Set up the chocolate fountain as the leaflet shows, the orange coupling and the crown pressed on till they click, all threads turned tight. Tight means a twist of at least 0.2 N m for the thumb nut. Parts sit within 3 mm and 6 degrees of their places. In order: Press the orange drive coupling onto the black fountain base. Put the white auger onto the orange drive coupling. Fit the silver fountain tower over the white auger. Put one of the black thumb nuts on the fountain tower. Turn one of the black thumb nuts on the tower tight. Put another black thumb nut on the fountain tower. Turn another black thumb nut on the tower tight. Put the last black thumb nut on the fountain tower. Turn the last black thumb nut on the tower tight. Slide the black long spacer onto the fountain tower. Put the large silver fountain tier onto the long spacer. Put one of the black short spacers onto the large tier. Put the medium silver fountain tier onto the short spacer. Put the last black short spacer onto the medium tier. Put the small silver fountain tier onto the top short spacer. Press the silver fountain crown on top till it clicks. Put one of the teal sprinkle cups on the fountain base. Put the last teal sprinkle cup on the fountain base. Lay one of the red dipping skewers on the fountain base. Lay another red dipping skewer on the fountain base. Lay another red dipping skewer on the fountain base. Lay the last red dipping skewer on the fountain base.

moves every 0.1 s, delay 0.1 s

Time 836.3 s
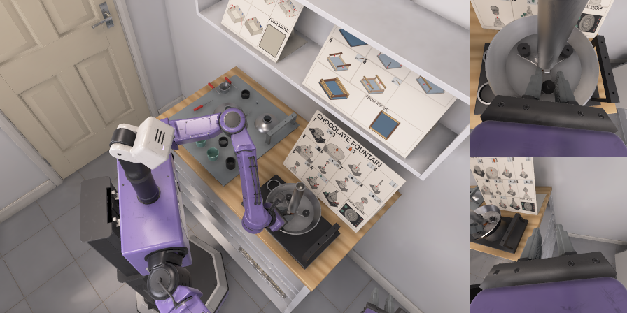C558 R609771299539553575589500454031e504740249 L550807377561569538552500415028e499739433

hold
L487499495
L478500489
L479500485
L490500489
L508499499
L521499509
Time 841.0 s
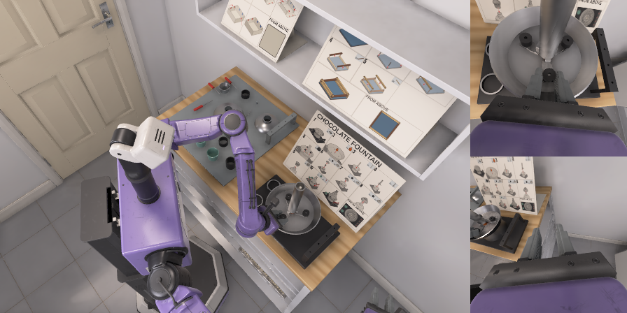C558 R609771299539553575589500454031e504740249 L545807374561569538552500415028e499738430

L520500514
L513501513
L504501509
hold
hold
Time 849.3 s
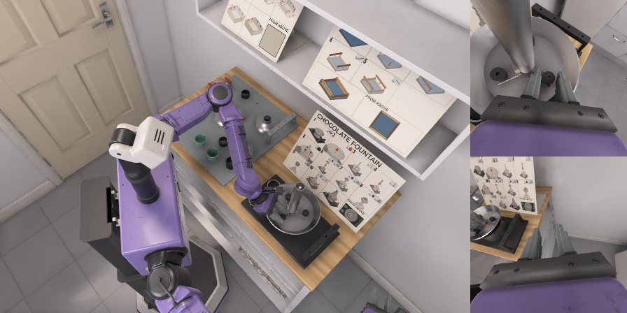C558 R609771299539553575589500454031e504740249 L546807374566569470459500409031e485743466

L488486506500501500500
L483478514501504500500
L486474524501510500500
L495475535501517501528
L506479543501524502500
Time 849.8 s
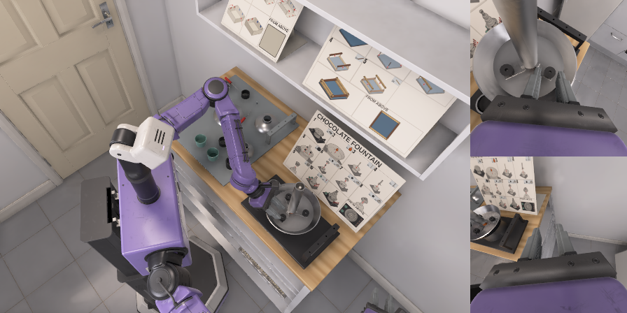C558 R609771299539553575589500454031e504740249 L542800379564570467453501412031e477739475

L511484547501528502500e455492534
L509489548500529500500e458498529
L502494549498529499500
L491499551497529498500
L481505553497530499500
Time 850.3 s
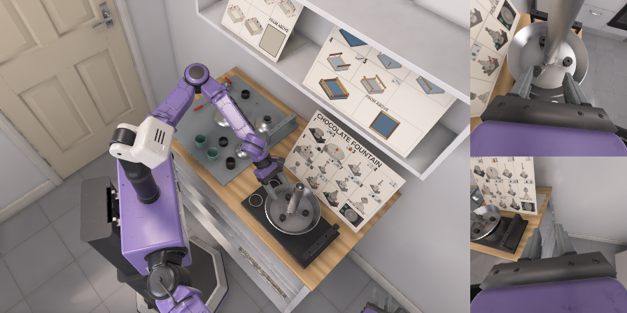C558 R609771299539553575589500454031e504740249 L543795398545571446423500436059e459739487

L469510557496532498500
L459514561495534498500
L451518563494533498500
L446520564494531499500
L443522562495526500500
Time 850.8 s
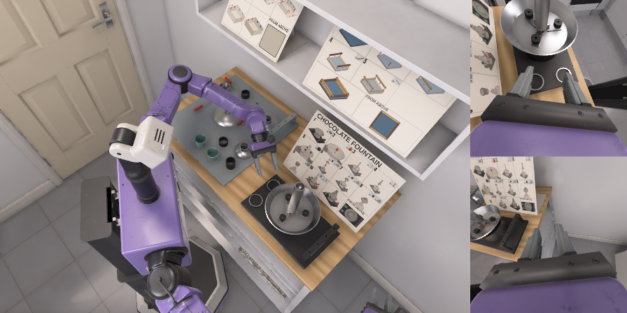C558 R609771299539553575589500454031e504740249 L528800422518566427403501477059e440749494

L441524561496522501500
L440526558497516501500
L440527555498511501500
L447527544
L459527531499504501500
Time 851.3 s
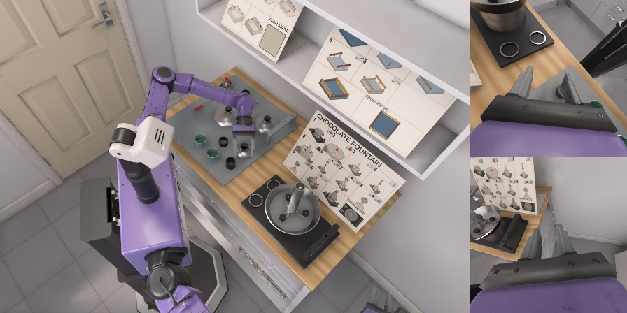C558 R609771299539553575589500454031e504740249 L507809445500562422400501501059e426751495

L474524516
L487521504
L495515498
hold
hold
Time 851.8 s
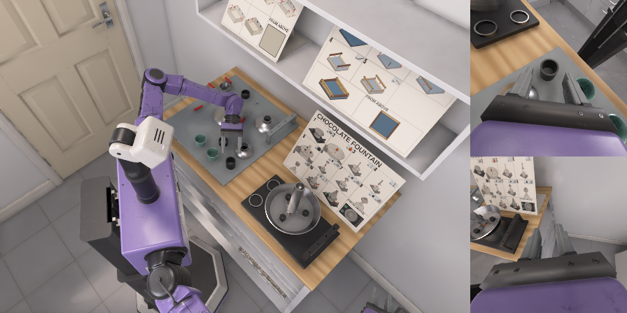C558 R609771299539553575589500454031e504740249 L495818452497561421400501504059e419753495

hold
hold
hold
L500509489
L499516479501499501500
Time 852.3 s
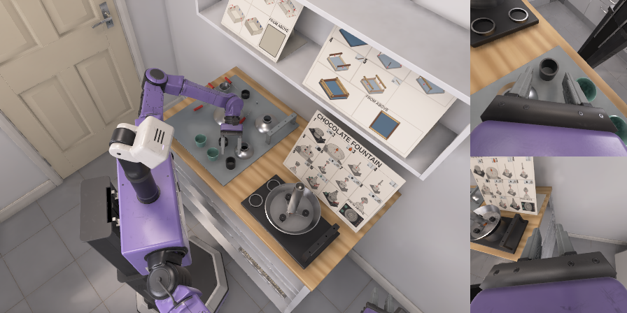C558 R609771299539553575589500454031e504740249 L495819451497561421400500504059e420753495

L498520475
L498516479
L498510488500500500500
hold
hold
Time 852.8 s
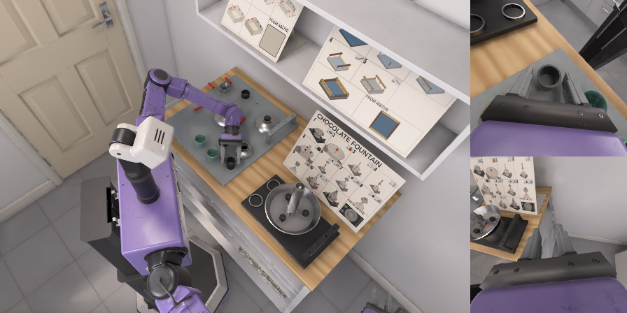C558 R609771299539553575589500454031e504740249 L495826443496562422400499504059e422754495

L500500500500500500460
L500499500500500500460
L500499500500500500460
L500500500500500500490
L500500500500500500490
L500500500500500500490
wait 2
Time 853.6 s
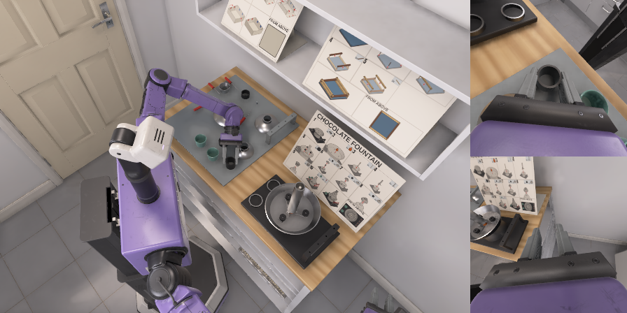C558 R609771299539553575589500454031e504740249 L495826443496562422400499504043e422754495

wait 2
L501489499
L503476497
L511461489500499500500
L520452479500498500500
L530445469500496500500
L537442463499496500500
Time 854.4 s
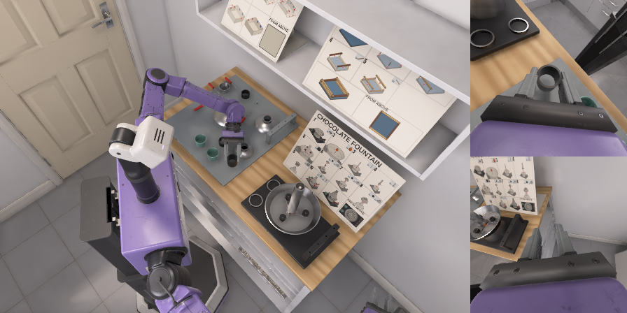C558 R609771299539553575589500454031e504740249 L498815441497562422400499503043e421753495

L540440459499495500500
L541441458499495500500
L542441457499494499500
L542441456499493499500
L543442456499492499500
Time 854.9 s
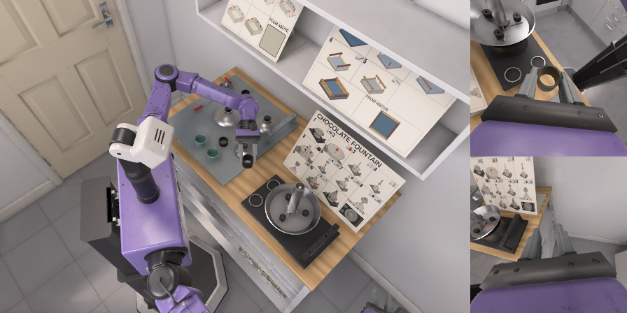C558 R609771299539553575589500454031e504740249 L514791424502562422400499497043e434747495

L544443455500491499500
L544443455499490499500
L545443454499488499500
L545445454499487499500
L545447453499487499500
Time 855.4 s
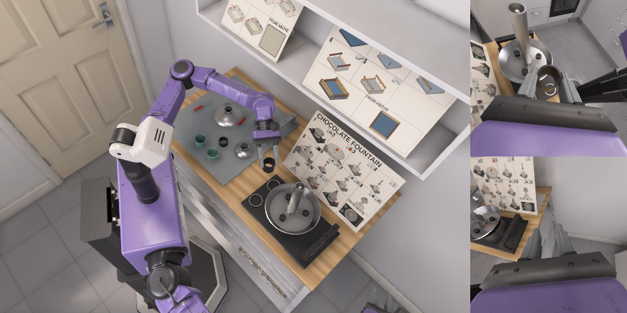C558 R609771299539553575589500454031e504740249 L534765404513562423402499482043e456734487

L545452451499489499500
L544459451499492499500
L538473458500495499500
L530487467
L518504481
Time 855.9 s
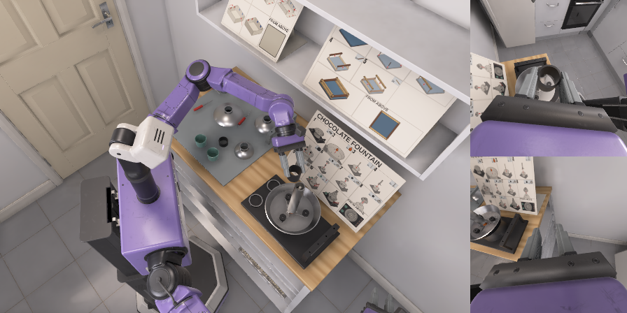C558 R609771299539553575589500454031e504740249 L551748386522562425404499471043e471726476

L509515492
L503519499
L501517501
hold
hold
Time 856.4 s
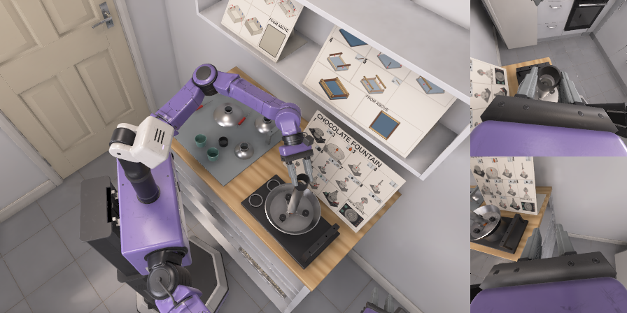C558 R609771299539553575589500454031e504740249 L555752381524562425405500470043e475726472

hold
L500501500
hold
hold
hold
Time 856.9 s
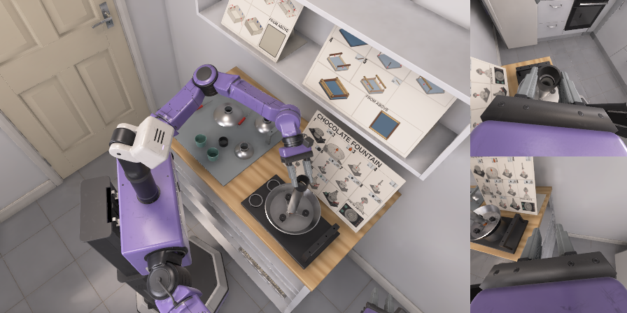C558 R609771299539553575589500454031e504740249 L556753381524562425405500470043e476727472

hold
L498499500
L497500501500500501500
hold
L499502501
L500503501
L500504500
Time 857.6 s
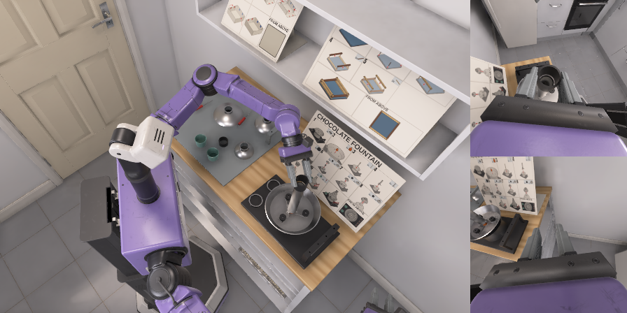C558 R609771299539553575589500454031e504740249 L555754381523562425405499470043e475727472

L500505500
L499504500
L500503501
hold
hold
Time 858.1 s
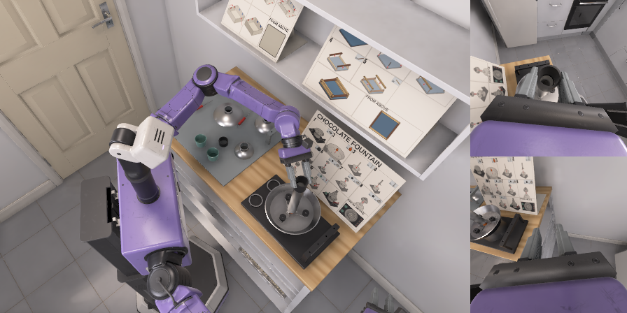C558 R609771299539553575589500454031e504740249 L555755381523562425405499470043e475728473

L500500500
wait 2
L499512500
L499525500
L500537500
L500542500
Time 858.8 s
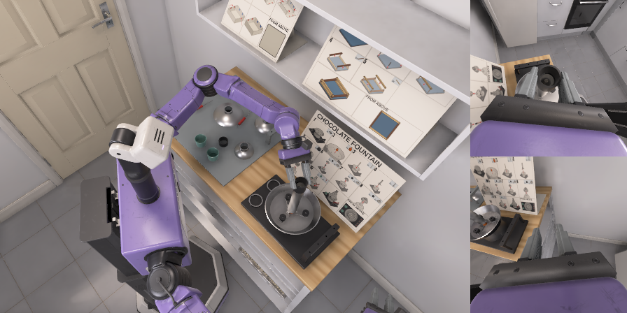C558 R609771299539553575589500454031e504740249 L555760381523562425405499470043e476731473

L500545500
L500546500
L499545500
L500545500
L500545501
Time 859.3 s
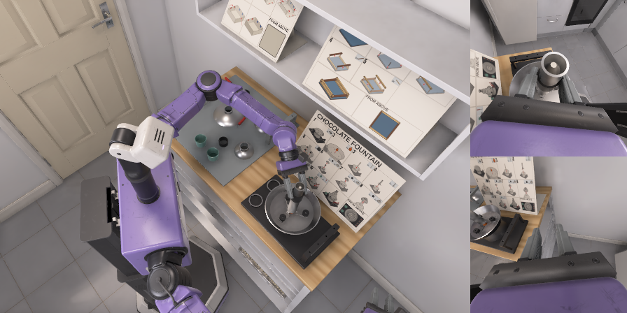C558 R609771299539553575589500454031e504740249 L555777381523562425405499470043e477737474

L500545501
L500541501
L499535500
L499527500
L499519500
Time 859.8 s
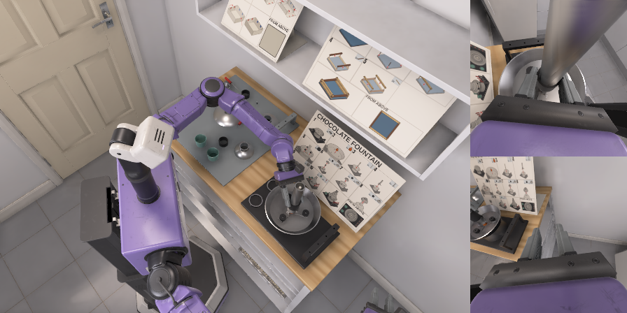C558 R609771299539553575589500454031e504740249 L555795381523562425405499470043e478746474

L500511500
hold
hold
hold
L500500500500500500512
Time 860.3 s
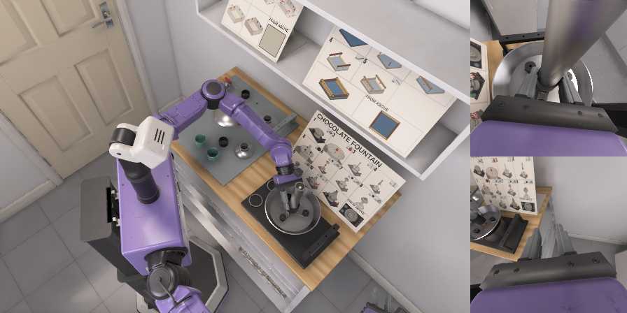C558 R609771299539553575589500454031e504740249 L555800381523562425405499470043e479748474

hold
hold
hold
L499498502
L496492510
L493484521
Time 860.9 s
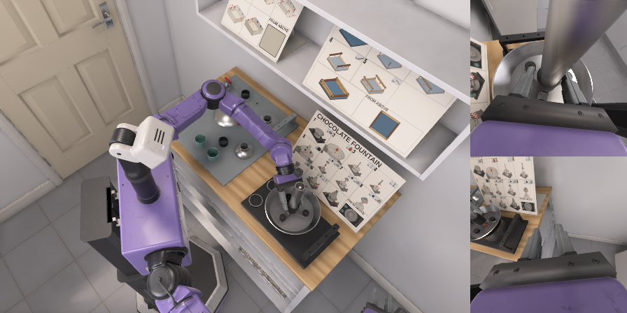C558 R609771299539553575589500454031e504740249 L555800382523562425405499470055e478748475

L486482536500498500500
L480484548500497500504
L473491560500495500500
L468497568500494500500
L464502573500492500500
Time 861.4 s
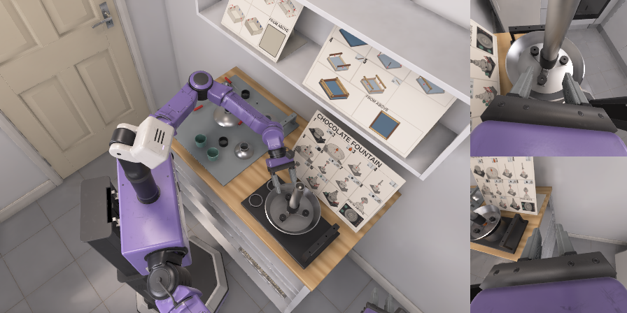C558 R609771299539553575589500454031e504740249 L546794402528562427406500465059e461746487

L463505574500492501500
L462507573500491501500
L462508573501491501500
L461508573501490501500
L461509573502489501500
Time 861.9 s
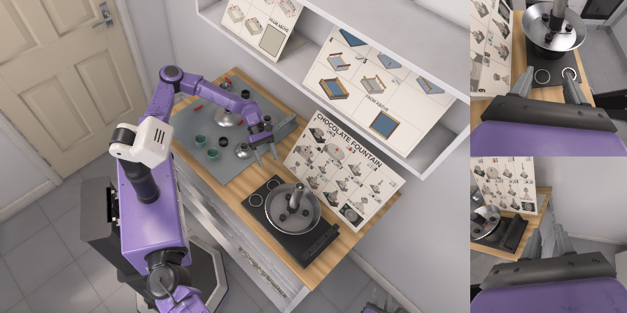C558 R609771299539553575589500454031e504740249 L532796429536562431411500454059e437749495

L461509573502489502500
L462509573502488502500
L462510574502488502500
L461511574502487502500
L461511574502487502500
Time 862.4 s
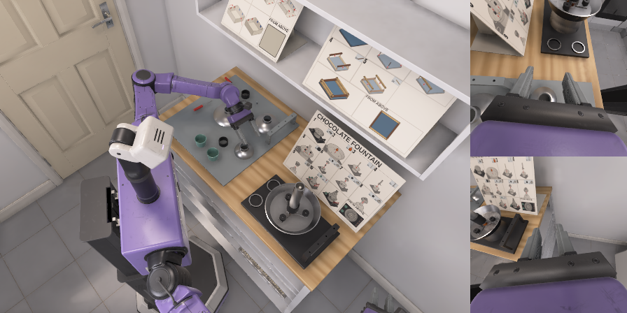C558 R609771299539553575589500454031e504740249 L516800460547564439421500439059e409753493

L461511573502486502500
L461511574502485502500
L461511574501483502500
L461511574501482502500e475502486
L462512574500480501500e480501488
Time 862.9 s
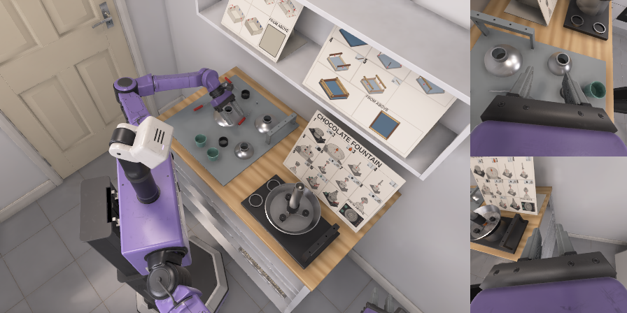C558 R609771299539553575589500454031e504740249 L500804490557567452435500424059e392757486

L464514572500480501500
L467515566500480500500
L476517552501484500500
L485518535501488500500
L495517518501493500500
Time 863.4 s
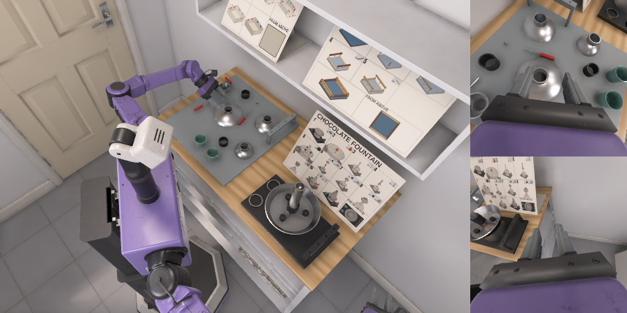C558 R609771299539553575589500454031e504740249 L486810517567567468458500409059e386758482

L501515507
L503510501
hold
hold
hold
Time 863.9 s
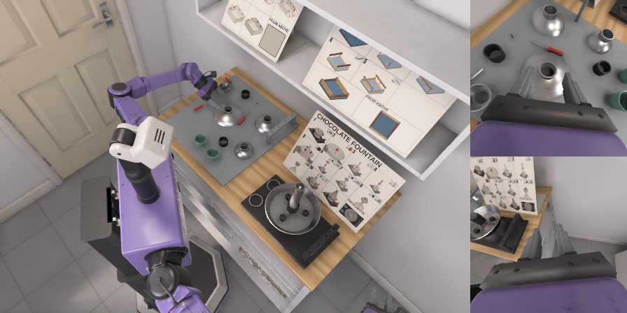C558 R609771299539553575589500454031e504740249 L486815520569567472462500408059e386759482

hold
L510510496
L518519492
L522522491
L518518493
L510510496500499500500
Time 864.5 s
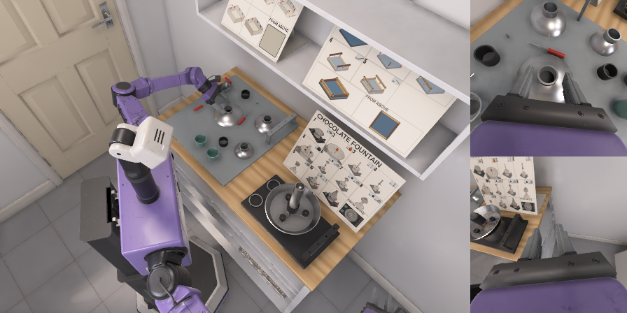C558 R609771299539553575589500454031e504740249 L492821517569567472462500408059e390760484

hold
hold
L500500500500500500460
L500500500500500500460
L501500500500500500460
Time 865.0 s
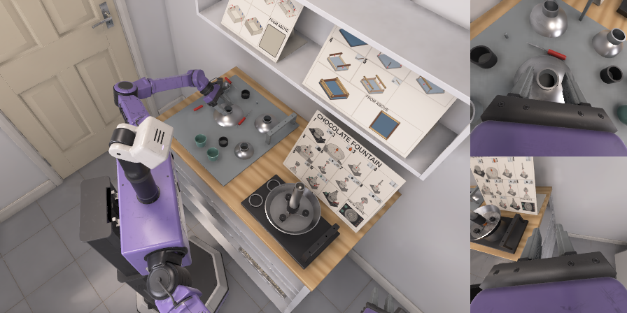C558 R609771299539553575589500454031e504740249 L493822517569567472462500407044e391760485

L500500500500500500490
L500500500500500500490
L500500500500500500490
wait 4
L496491502
L494482502500501500500
L496471494500504500500e493492497
L503465480500509500500
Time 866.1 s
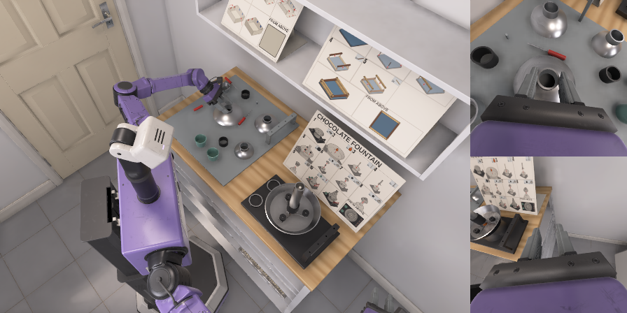C558 R609771300539553575589500454031e504740249 L492819518569567472462500408043e389760484

L515460461500514500500
L524457447500518500500
L530456437500518500500
L532456433500517500500
L532457432499513500500
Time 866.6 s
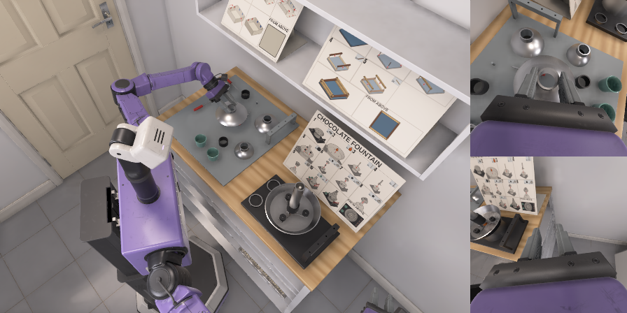C558 R609771299539553575589500454031e504740249 L498804502562567460446500416043e390757485

L531458432499511500500
L531458433499508499500e522492511
L531458433500507499500
L531458432500505499500
L531458432500504499500
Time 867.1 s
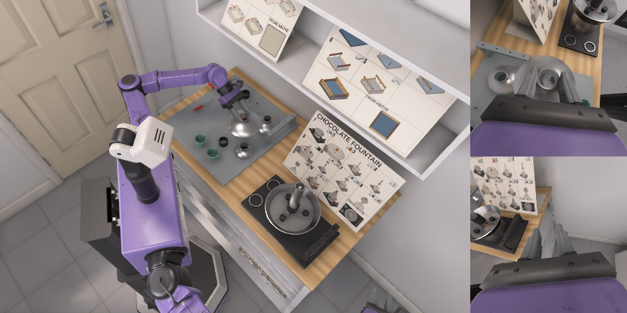C558 R609771299539553575589500454031e504740249 L512786474555567451433500426043e399755489

L531458432
L531458432499502499500
L531458432499502500500
L531458432
L532459432500502499500
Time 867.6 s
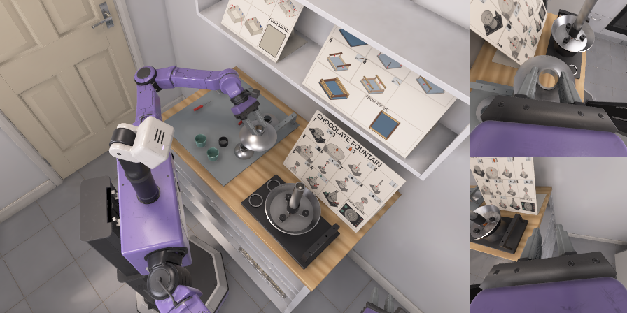C558 R609771299539553575589500454031e504740249 L525769446553567448430500429043e417749494

L532460431500502499500
L532462430499503499500e567471488
L533462430499503499500e567472482
L533466429499504499500
L534469428499504499500
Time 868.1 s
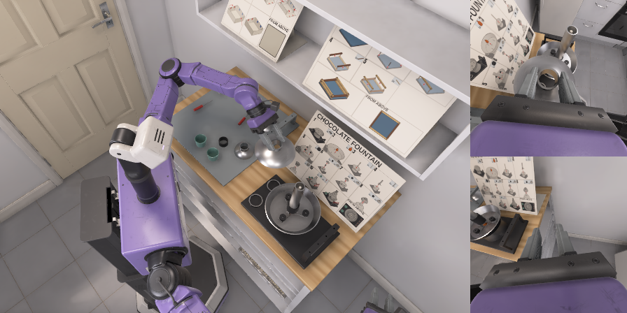C558 R609771299539553575589500454031e504740249 L539753417550568446427499431043e444737492

L534475428500505499500
L533482431500506499500
L528492442500506499500
L521501457499505499500
L513511476
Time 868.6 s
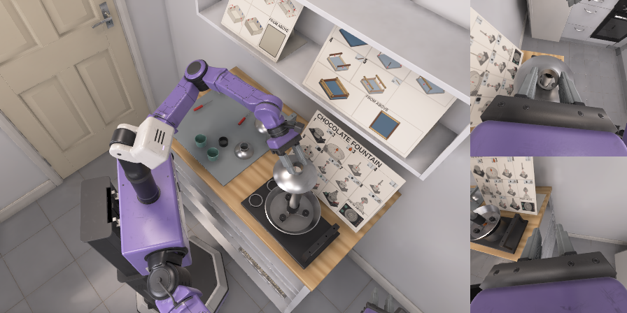C558 R609771299539553575589500454031e504740249 L553743387546568443422500437043e470727477

L506517491
L502520500
L500519501
L500517501
L500514500
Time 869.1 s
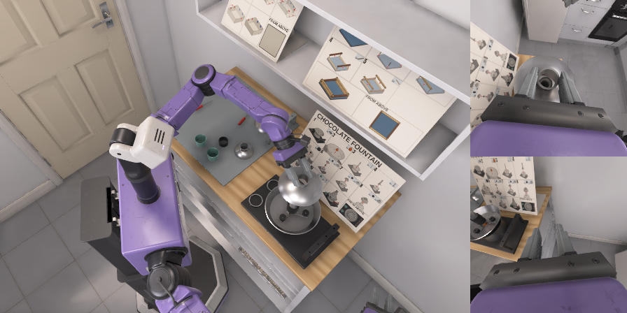C558 R609771299539553575589500454031e504740249 L556750381545567441421500439043e474729474

L500510501
hold
hold
hold
hold
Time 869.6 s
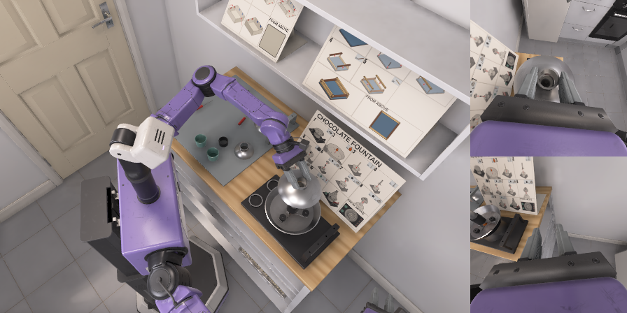C558 R609771299539553575589500454031e504740249 L556754381545567441421500439043e474730474

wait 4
L499500500501500500500
L499501500
L499502500
L500504500
L500504500
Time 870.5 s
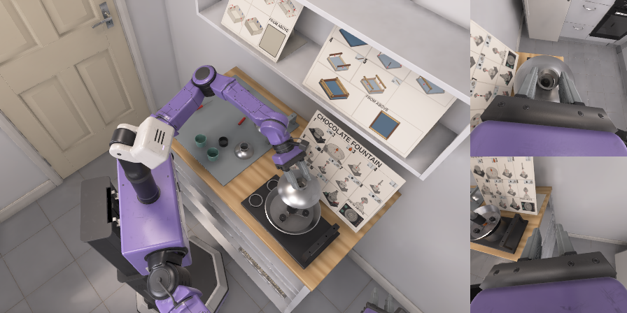C558 R609771299539553575589500454031e504740249 L556754381545568442421500439043e474730474

L500504500
L499503500
hold
hold
hold
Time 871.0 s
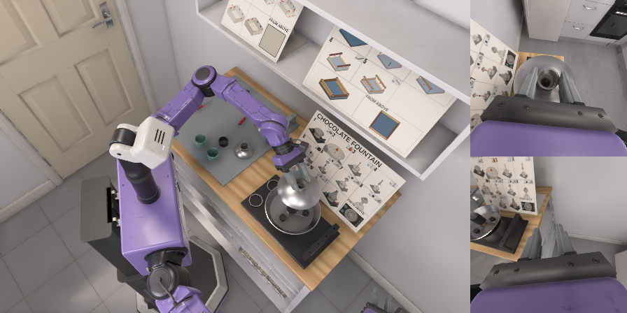C558 R609771299539553575589500454031e504740249 L556756381545568442421500439043e474731475

L500513501
L500528501
L500543500
L500549500
L500551500
L499551500
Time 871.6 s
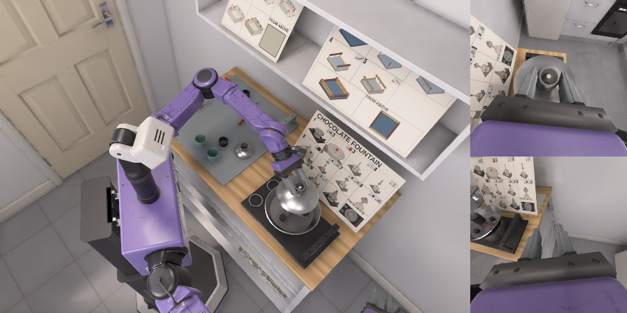C558 R609771299539553575589500454031e504740249 L556767381545568442421500439043e475735476

L499548500
L499543500
L500534500
L499524500
L500513500
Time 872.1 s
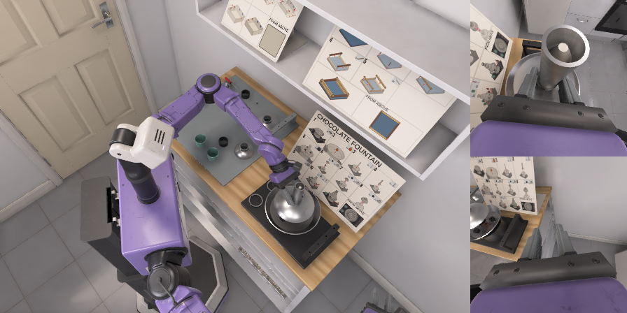C558 R609771299539553575589500454031e504740249 L556787381545568442421500439043e476743476

hold
L500501500
hold
hold
L499500500500500500512
hold
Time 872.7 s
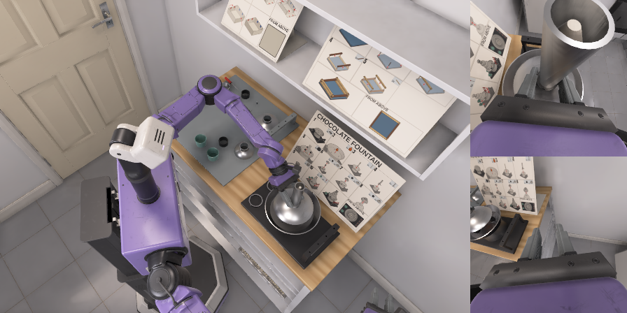C558 R609771299539553575589500454031e504740249 L556790381545568442421500439048e476744476

hold
hold
L497495505
L492487512
L486482524499499499500
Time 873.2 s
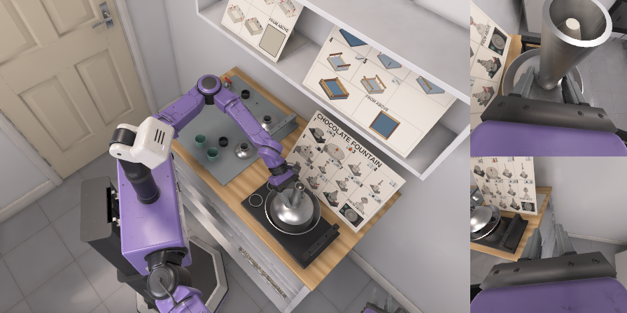C558 R609771299539553575589500454031e504740249 L555790382545568442421500439055e476744477

L482484537
L479491552499498499500
L478499566499497499500
L477506575499495499504
L477510580498495499500
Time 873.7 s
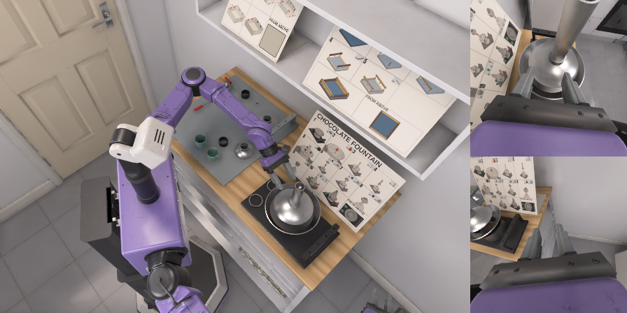C558 R609771299539553575589500454031e504740249 L546785404549566442423501436057e455745490

L477512581498495499500
L477513581499494499500
L478515581499493500500
L478516581500491501500
L478515582500490501500
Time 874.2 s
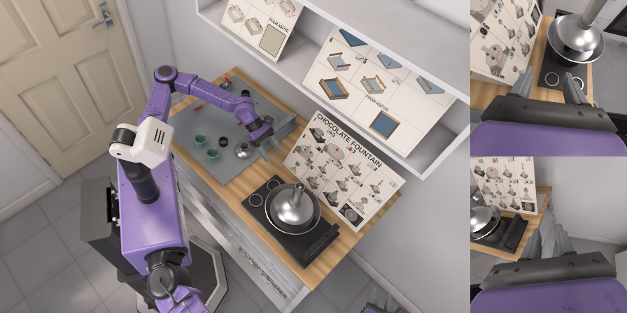C558 R609771299539553575589500454031e504740249 L537790434554564445429501430059e432749495

L478515582501488501500
L478515582501486502500
L478515582502484502500
L478515582502483503500e467502493
L477515582502481504500e472500493
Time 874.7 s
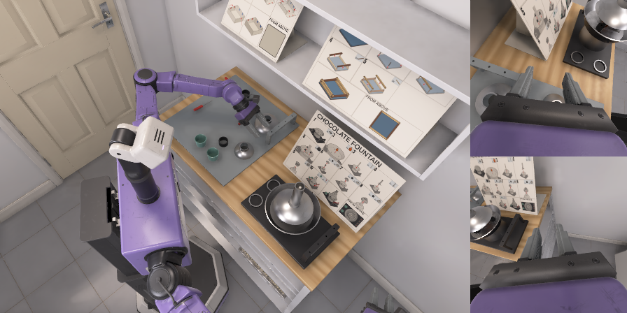C558 R609771299539553575589500454031e504740249 L528796468563565457443500418059e412752494

L477515582502480505500e477499493
L477515582503478506500e483498495
L477515582503477506500
L478516582502477506500
L477517581502477505500
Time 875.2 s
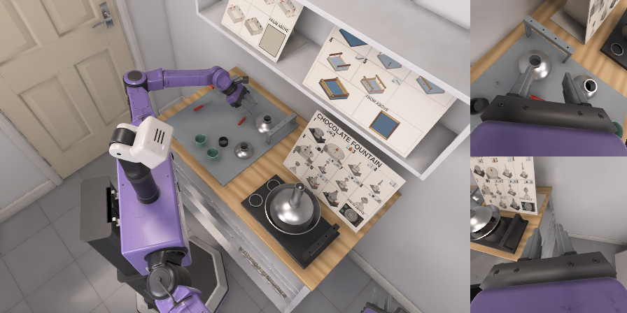C558 R609771299539553575589500454031e504740249 L518802503567571479470500405059e402752491

L477518581501477505500
L478520580501477504500
L479524577500478503500
L483527567501481502500
L489528552501485501500
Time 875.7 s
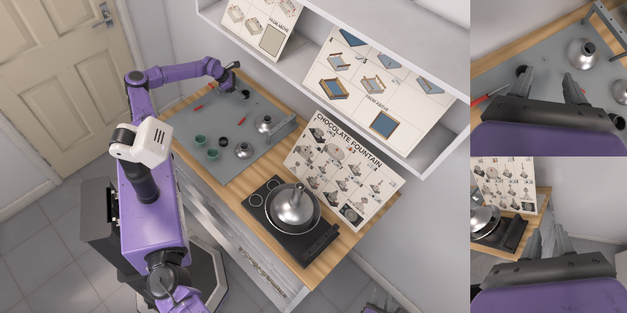C558 R609771299539553575589500454031e504740249 L509811536566575501502499400059e402752491

L496526534501490501500
L502522518
L504516507
hold
hold
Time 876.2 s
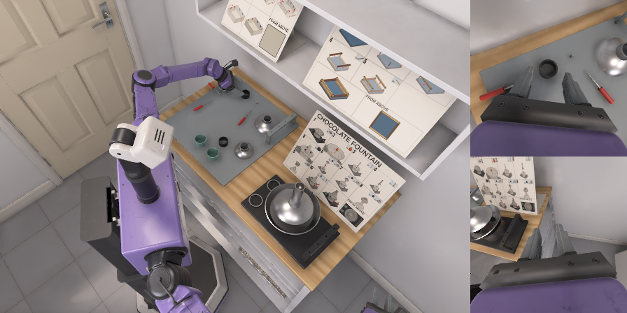C558 R609771299539553575589500454031e504740249 L507820547565576508513500401059e409753493

hold
hold
L510511501
L518521502
L521525502
L518520502
